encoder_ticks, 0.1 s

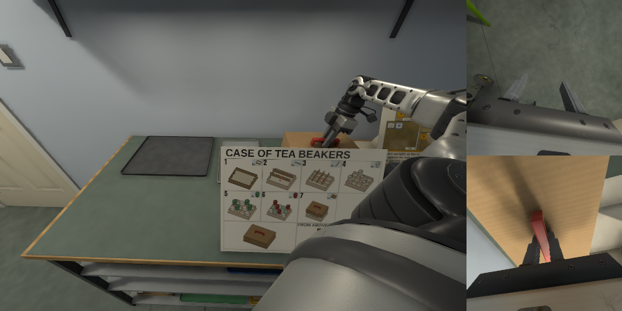R joints 94 98 -102 62 -75 82 -85, 280 -671 151, 14 16 -98, -74 68 0, 17. L joints 90 58 -99 54 -107 90 109, 476 585 164, -15 38 -91, 93 38 0, 66. Torso joints 442. Base. Head -41 39. Camera 105 -56 523, 58 -50 -64, -65 -76 0
3119,3159,893,2752,1199,2980,1083,17,3073,2711,916,2666,826,3072,3293,66,442,0,0,2048,1585,2497

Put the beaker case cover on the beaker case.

3110,3156,879,2750,1211,2961,1078,0,3073,2711,916,2665,826,3071,3293,66,442,0,0,2048,1586,2497
